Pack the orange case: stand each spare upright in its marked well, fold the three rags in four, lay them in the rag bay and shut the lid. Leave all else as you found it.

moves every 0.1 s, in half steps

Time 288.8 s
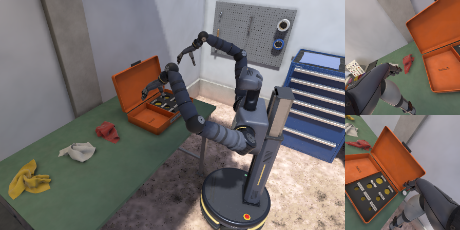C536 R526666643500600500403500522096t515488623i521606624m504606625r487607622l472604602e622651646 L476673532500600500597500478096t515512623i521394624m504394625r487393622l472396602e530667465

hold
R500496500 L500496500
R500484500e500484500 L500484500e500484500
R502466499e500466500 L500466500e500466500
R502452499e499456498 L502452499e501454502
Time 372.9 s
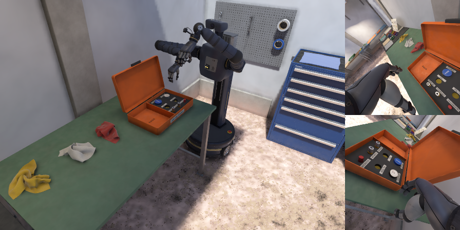C536 R504721690500600500430500429045t515517625i524577625m507577625r490540566l479539560e471674768 L521648609500600500571500571096t515512623i521394624m504394625r487393622l472396602e607642618

R437504579500492500500e523518644
R423504567500494500500
R417504559500494500500
R413506557502494499500
R411506555
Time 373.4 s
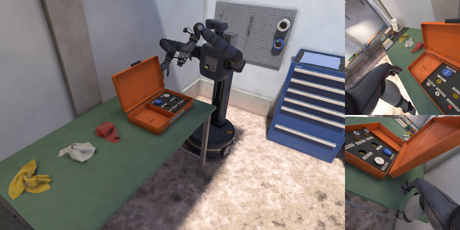C536 R482723707501600500434501425045t515517625i524577625m507577625r490540566l479539560e480681803 L521648609500600500571500571096t515512623i521394624m504394625r487393622l472396602e607642618

R411506555501496502500
R413504557500494503500
R411504548498494501500
R408504531500496500500
R404504503
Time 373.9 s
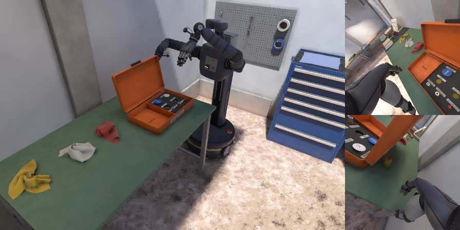C536 R458724719500600500437500422045t515517625i524577625m507577625r490540566l479539560e489684817 L522648609500600500571500571096t515512623i521394624m504394625r487393622l472396602e607642618

R403504476
R406504459
R406502454e460488438 Le500500500
R409504454e463486435
R410502455
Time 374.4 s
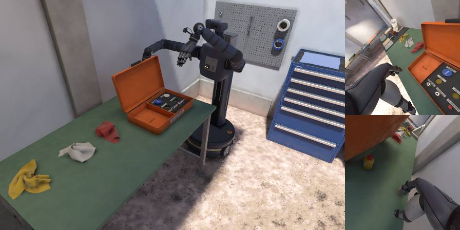C536 R433725708501600500437501422045t515517625i524577625m507577625r490540566l479539560e479682803 L521648609500600500571500571096t515512623i521394624m504394625r487393622l472396602e607642618

R420508455
R435514454
R451518457
R464520462
R476526473
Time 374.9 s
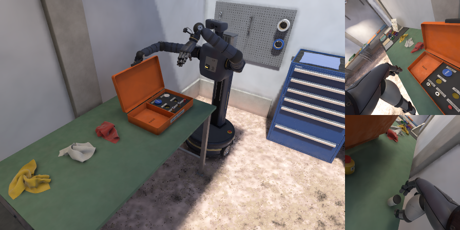C536 R418730698501600500437501422045t515517625i524577625m507577625r490540566l479539560e473682787 L521648608500600500571500571096t515512623i521394624m504394625r487393622l472396602e607642618

R488530484
R495532494
R498532497
R500530500
R500524500
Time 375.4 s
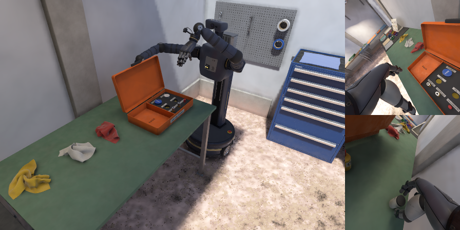C536 R417738696500600500437500422045t515517625i524577625m507577625r490540566l479539560e472685784 L521648609500600500571500571096t515512623i521394624m504394625r487393622l472396602e607642619

R500514500
R502506499
hold
hold
hold
Rt500507500i500495500m500495500
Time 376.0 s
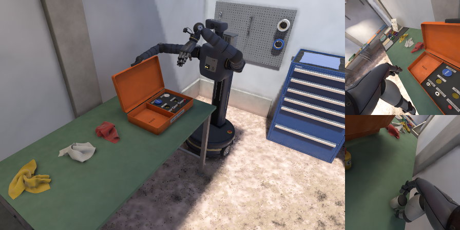C536 R417739696500600500437500422045t515517625i524577625m507577625r490540566l479539560e472686784 L521648609500600500571500571096t515512623i521394624m504394625r487393622l472396602e607642618

hold
Rt500507500i500495500m500495500
Rt500505500i500495500m500495500
Rt500505500i500495500m500495500
Rt500505500i500495500m500495500
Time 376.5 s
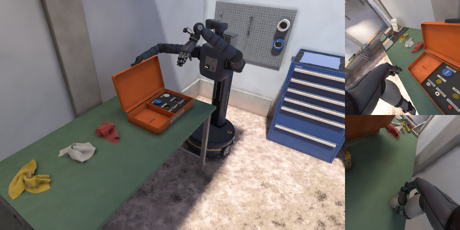C536 R417739696500600500437500422027t515526625i524568625m507569625r490540566l479539560e472686784 L521648609500600500571500571096t515512623i521394624m504394625r487393622l472396602e607642618

Rt500501500i500495500m500498500
Rt500504499i499499500
Rt500509498i499498499m500497499r500500498l500500498
Rt501513496i499496498m500495498r500500497
Ri499494499r500500497l501500497
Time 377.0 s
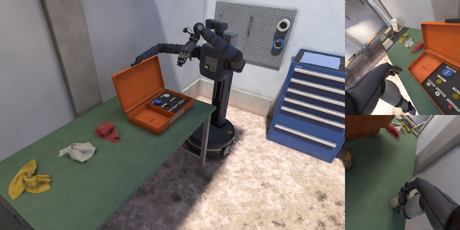C536 R417739696500600500437500422025t515528624i524568625m507568625r490540564l478539558e472686784 L521648609500600500571500571096t515512623i521394624m504394625r487393622l472396602e607642618

Rt501512497i499493499m499494498r500500497
Rr500500497l501501498
Rr500500497l500500498
Rm500494498r500500497l500500498
R500494500
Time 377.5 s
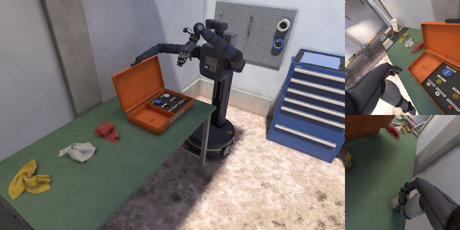C536 R417739696500600500437500422024t515528624i523567626m506567625r490540559l479540554e472686784 L521648609500600500571500571096t515512623i521394624m504394625r487393622l472396602e607642618

R500484500r500501498l500501498
R504470505e502484506
R510456510
R527454522r500501498l500501498
R552466541
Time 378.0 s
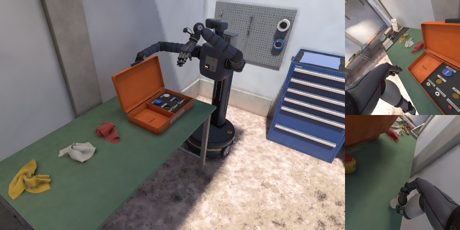C536 R421730699500600500437500422024t515528624i523567626m506567625r490541557l478541552e473683787 L521648608500600500571500571096t515512623i521394624m504394625r487393622l472396602e607642618

R568478556
R576482563r499502499
R584482554
R593482539
R598482526
